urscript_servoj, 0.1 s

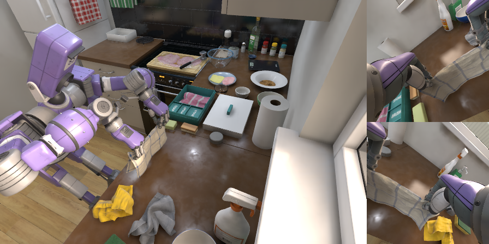R joints 146 39 -96 117 -105 87 -93, 508 -89 140, 0 1 -100, 99 -14 0, 0, tips 16 35 124, 21 47 125, 4 45 124, -12 47 122. L joints 112 35 -55 113 60 -102 55, 530 82 139, 0 0 -100, -99 16 0, 0, tips 14 -38 124, 22 -49 125, 5 -48 125, -13 -47 122. Torso joints 370. Base. Camera 854 -534 754, -25 71 -66, 96 29 -5
servoj([2.5550, 0.6776, -1.6708, 2.0486, -1.8261, 1.5251, -1.6276]) # right
rq_move(255) # right
set_thumb([0.016, 0.035, 0.124]) # right
set_index([0.021, 0.047, 0.125]) # right
set_middle([0.004, 0.045, 0.124]) # right
set_ring([-0.012, 0.047, 0.122]) # right
servoj([1.9537, 0.6025, -0.9645, 1.9718, 1.0468, -1.7797, 0.9661]) # left
rq_move(255) # left
set_thumb([0.014, -0.038, 0.124]) # left
set_index([0.022, -0.049, 0.125]) # left
set_middle([0.005, -0.048, 0.125]) # left
set_ring([-0.013, -0.047, 0.122]) # left
set_torso([0.370])
set_base([0.000, 0.000, 0.0000])

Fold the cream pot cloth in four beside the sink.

servoj([2.5549, 0.6787, -1.6705, 2.0514, -1.8243, 1.5262, -1.6280]) # right
set_thumb([0.020, 0.071, 0.105]) # right
set_index([0.018, 0.025, 0.112]) # right
set_middle([0.005, 0.036, 0.118]) # right
set_ring([-0.012, 0.048, 0.122]) # right
servoj([1.9587, 0.6072, -0.9682, 1.9734, 1.0544, -1.7769, 0.9682]) # left
set_thumb([0.021, -0.077, 0.103]) # left
set_index([0.018, -0.025, 0.112]) # left
set_middle([0.005, -0.036, 0.118]) # left
